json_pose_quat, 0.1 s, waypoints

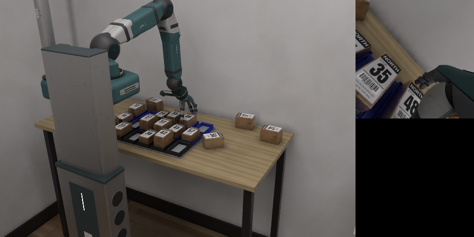R 546 -65 71, -4 -11 -99, 100 0 -4, 96, tips 16 -13 122, 21 106 124, 4 107 125. Base. Camera -978 -1006 851, 76 50 -40, 54 -84 -3
{"arm": {"position": [0.546, -0.065, 0.071], "rotation": [0.023, 0.706, 0.706, -0.052], "gripper": 0.096, "thumb": [0.016, -0.013, 0.122], "index": [0.021, 0.106, 0.124], "middle": [0.004, 0.107, 0.125]}, "base": [0.000, 0.000, 0.000]}

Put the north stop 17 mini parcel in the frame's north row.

{"arm": {"position": [0.563, -0.092, 0.092], "rotation": [0.022, 0.706, 0.706, -0.052], "gripper": 0.082, "thumb": [0.016, 0.003, 0.124], "index": [0.021, 0.095, 0.125], "middle": [0.004, 0.095, 0.125]}}
